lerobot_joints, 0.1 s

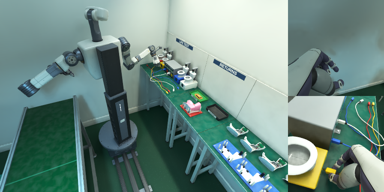R joints 26 17 84 94 -54 -101 108, 117 -704 43, 9 -41 -91, -90 35 -25, 2, tips 17 34 125, 16 56 126, 7 46 62, -10 43 56, -22 42 51. L joints -9 69 -12 131 67 -39 40, 400 202 125, -10 -57 -82, -98 17 0, 12, tips 15 -28 124, 15 -65 125, 6 -44 74, -10 -40 66, -22 -39 59. Torso joints 724. Base. Camera -1088 403 894, 63 -46 -63, -60 -80 -2
{"right_j1.pos": 26.0, "right_j2.pos": 17.4, "right_j3.pos": 83.8, "right_j4.pos": 94.0, "right_j5.pos": -54.1, "right_j6.pos": -101.2, "right_j7.pos": 108.4, "right_grip.pos": 2, "right_thumb_x.pos": 16.9, "right_thumb_y.pos": 33.7, "right_thumb_z.pos": 124.6, "right_index_x.pos": 15.9, "right_index_y.pos": 56.5, "right_index_z.pos": 126.0, "right_middle_x.pos": 6.7, "right_middle_y.pos": 45.5, "right_middle_z.pos": 62.1, "right_ring_x.pos": -10.1, "right_ring_y.pos": 42.7, "right_ring_z.pos": 55.6, "right_little_x.pos": -21.9, "right_little_y.pos": 41.8, "right_little_z.pos": 50.5, "left_j1.pos": -9.5, "left_j2.pos": 69.3, "left_j3.pos": -11.8, "left_j4.pos": 130.7, "left_j5.pos": 67.3, "left_j6.pos": -39.1, "left_j7.pos": 40.5, "left_grip.pos": 12, "left_thumb_x.pos": 14.8, "left_thumb_y.pos": -28.0, "left_thumb_z.pos": 124.4, "left_index_x.pos": 15.2, "left_index_y.pos": -65.2, "left_index_z.pos": 125.4, "left_middle_x.pos": 6.2, "left_middle_y.pos": -43.8, "left_middle_z.pos": 74.5, "left_ring_x.pos": -9.7, "left_ring_y.pos": -40.3, "left_ring_z.pos": 66.1, "left_little_x.pos": -21.6, "left_little_y.pos": -38.9, "left_little_z.pos": 59.4, "t1.pos": 723.5, "forward.pos": 0.0, "left.pos": 0.0, "turn_left.pos": 0.0}

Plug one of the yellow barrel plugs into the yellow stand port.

{"right_j1.pos": 26.0, "right_j2.pos": 17.9, "right_j3.pos": 83.9, "right_j4.pos": 93.3, "right_j5.pos": -54.1, "right_j6.pos": -101.0, "right_j7.pos": 108.8, "right_grip.pos": 0, "right_thumb_x.pos": 18.2, "right_thumb_y.pos": 46.6, "right_thumb_z.pos": 120.3, "right_index_x.pos": 18.2, "right_index_y.pos": 42.5, "right_index_z.pos": 121.0, "right_middle_x.pos": 6.7, "right_middle_y.pos": 45.6, "right_middle_z.pos": 62.1, "right_ring_x.pos": -10.3, "right_ring_y.pos": 42.9, "right_ring_z.pos": 55.3, "right_little_x.pos": -21.2, "right_little_y.pos": 40.9, "right_little_z.pos": 51.4, "left_j1.pos": -9.5, "left_j2.pos": 69.3, "left_j3.pos": -11.8, "left_j4.pos": 130.7, "left_j5.pos": 67.3, "left_j6.pos": -39.1, "left_j7.pos": 40.5, "left_grip.pos": 12, "left_thumb_x.pos": 14.8, "left_thumb_y.pos": -28.0, "left_thumb_z.pos": 124.4, "left_index_x.pos": 14.4, "left_index_y.pos": -66.2, "left_index_z.pos": 125.1, "left_middle_x.pos": 6.1, "left_middle_y.pos": -43.7, "left_middle_z.pos": 74.6, "left_ring_x.pos": -9.7, "left_ring_y.pos": -40.5, "left_ring_z.pos": 66.6, "left_little_x.pos": -21.0, "left_little_y.pos": -39.0, "left_little_z.pos": 59.7, "t1.pos": 723.5, "forward.pos": -0.2, "left.pos": 0.0, "turn_left.pos": 0.0}
